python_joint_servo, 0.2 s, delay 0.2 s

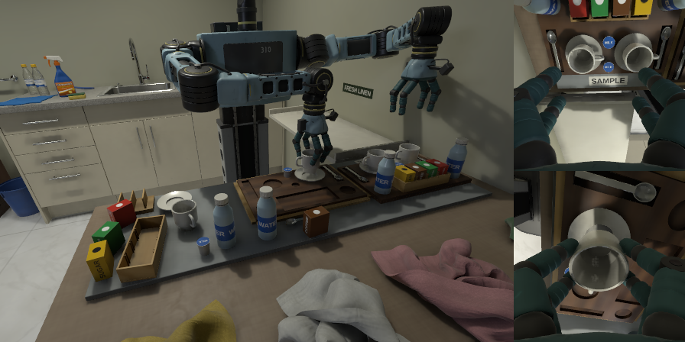R joints 80 -1 -91 94 80 -90 81, 343 101 95, 0 -1 -100, 97 24 0, 40, tips 19 -29 130, 19 28 131, -19 28 130, -19 -28 131. L joints 122 87 -109 115 -84 101 -65, 390 398 222, 0 0 -100, -5 -100 0, 79, tips 19 48 131, 19 -47 132, -19 -48 131, -19 48 131. Torso joints 683. Base. Camera 984 -259 420, -86 25 -45, 30 95 -4
right.servo_j([1.392, -0.011, -1.587, 1.647, 1.388, -1.579, 1.414])
right.gripper.move(0.040)
right.move_thumb(0.019, -0.029, 0.130)
right.move_index(0.019, 0.028, 0.131)
right.move_middle(-0.019, 0.028, 0.130)
right.move_ring(-0.019, -0.028, 0.131)
left.servo_j([2.121, 1.521, -1.902, 1.998, -1.462, 1.757, -1.135])
left.gripper.move(0.079)
left.move_thumb(0.019, 0.048, 0.131)
left.move_index(0.019, -0.047, 0.132)
left.move_middle(-0.019, -0.048, 0.131)
left.move_ring(-0.019, 0.048, 0.131)
torso.move(0.683)
base.move(0.000, 0.000, 0.000)

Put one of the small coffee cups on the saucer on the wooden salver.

right.servo_j([1.379, -0.013, -1.599, 1.643, 1.373, -1.565, 1.418])
right.gripper.move(0.026)
right.move_thumb(0.019, -0.024, 0.130)
right.move_index(0.019, 0.019, 0.129)
right.move_middle(-0.019, 0.021, 0.129)
right.move_ring(-0.019, -0.020, 0.129)
left.servo_j([2.121, 1.522, -1.902, 1.998, -1.462, 1.756, -1.136])
left.move_thumb(0.019, 0.048, 0.132)
left.move_index(0.019, -0.047, 0.131)
